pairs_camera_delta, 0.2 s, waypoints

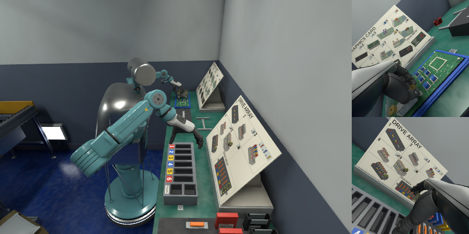R 38 106 715, 3 86 52, 98 7 -17, 96, tips 15 -12 123, 21 106 124, 4 106 125. L 26 -208 1591, 15 86 49, -98 6 21, 12, tips 19 -33 123, 24 -60 125, 6 -61 124. Base. Camera 701, -3 -86 -52

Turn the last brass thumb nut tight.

R: position x=+1 y=+0 z=+0 rotation rx=+0.1 ry=+0.0 rz=+0.1 thumb thumb_x=+0 thumb_y=+0 thumb_z=+0 index index_x=+0 index_y=+0 index_z=+0 | L: position x=+1 y=-2 z=+1 rotation rx=+0.6 ry=+13.6 rz=+7.4 grip=-11 thumb thumb_x=-5 thumb_y=-15 thumb_z=-5 index index_x=-2 index_y=+7 index_z=-2 middle middle_x=+0 middle_y=+6 middle_z=-2 | base forward=+0 left=+0 turn_left=+0.0
